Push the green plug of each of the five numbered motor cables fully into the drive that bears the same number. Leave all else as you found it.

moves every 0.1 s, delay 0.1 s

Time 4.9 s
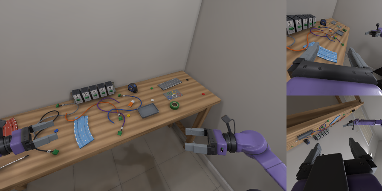C542 R543621316407526524467461414094e618612222 L403623328576522561564480426094e370562227

hold
B501500504
B505500515
B510500530
L498501500 B514501544
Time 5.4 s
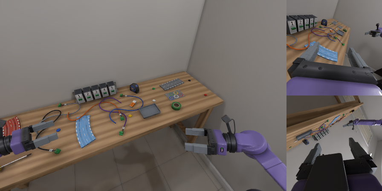C542 R543621316407526525467461414094e617612223 L403623329576522561565481426094e370562228

R498500502 B518501556
R498500501 B521501565
L499500499 B524502572
B525502576
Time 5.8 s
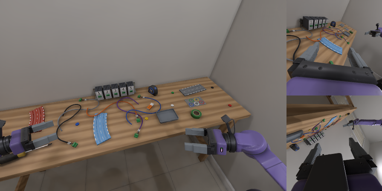C542 R543621316407526524467461414094e617612222 L403623328576522561565481426094e370562227

R499500500 B525502575
B523502570
B521501565
B518501556
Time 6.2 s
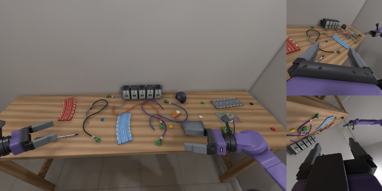C542 R543621316407526524467460414094e618612222 L403623328576522561564480426094e370562226

B515501545
B511501533
R501500499 L501499500 B505500517
L502499501
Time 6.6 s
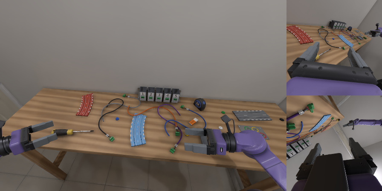C542 R543621316407526524467460414094e618612222 L403623328576522561564480426094e370562226

R503499498
hold
hold
hold
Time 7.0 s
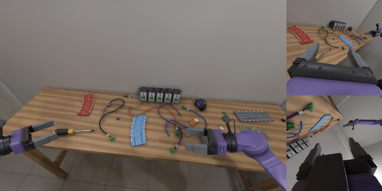C542 R543621316407526524467460414094e617612222 L403623328576522561564481426094e370562227

hold
hold
hold
R501502503501501499500
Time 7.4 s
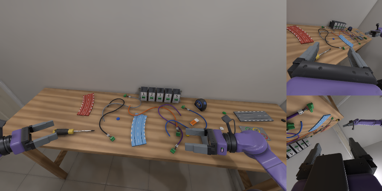C542 R543621316407526524467461414094e617612222 L403623328576522561564481426094e370562227

R505506509502503496500
R510511517504506491500
R517515528507509486500
R525518539511513481500
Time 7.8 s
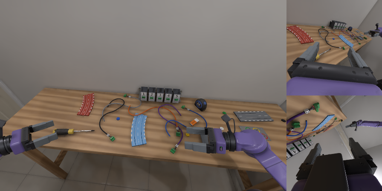C542 R546624321411533531459467415094e619611224 L403623328576522561564480426094e370562227

R534517550516516477500
R542512559521518474500
R549502567527519471500e512488520
R554487573533519469500e513487523
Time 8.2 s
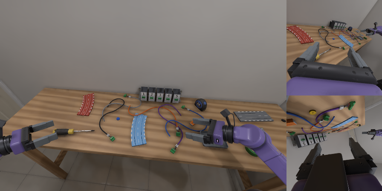C542 R559629340430546555438501421094e622609230 L403623328576522561564480426094e370562227

R555469576540518468500e514483526
R550448575546515467500e514482528
R538426569552510467500e513481531
R520409557557503467500e511481533
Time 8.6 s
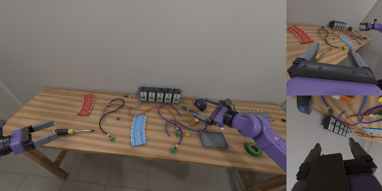C542 R576615365458531586438559449094e627603239 L403623328576522561564480426094e370562227

R497399541560494467500e509481535
R473398523560486465500e507481536
R450407503559477463500e505481537
R433426485555470459500e502479540
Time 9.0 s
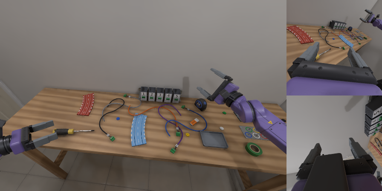C542 R570581376451486586473596500094e630595252 L403623328576522561564480426094e370562227

R422454470549464455500e500478540
R421484462543461451500e498477540
R429514460536461447500e496477539
R445539464529463443500e493477539
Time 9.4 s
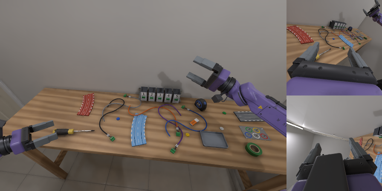C542 R545571365412488546515586550094e630588265 L403623328576522561564480426094e370562227

R466558474523467439500
R490566486518473438500
R511565500515479438500
R529557511513486440500
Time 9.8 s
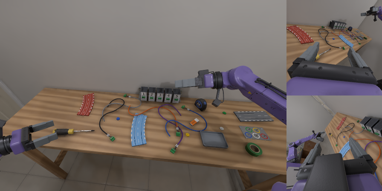C542 R537591359413545518541549577094e627580277 L403623328576522561564480426094e370562227

R541545521512491443500
R548531526511496448500
R550518529511500453500e487486523
R547506529510503459500
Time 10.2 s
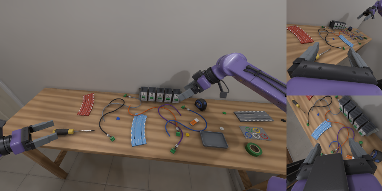C542 R552604367454586522552507585094e622574285 L403623328576522561564480426094e370562227

R542499526509504465500
R535494522508504472500
R527492516507503479500
R518493511505503486500
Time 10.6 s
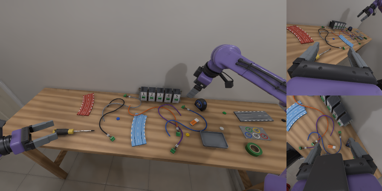C542 R565603375487594532553479582094e619571290 L403623328576522561564480426094e370562227

hold
hold
hold
hold
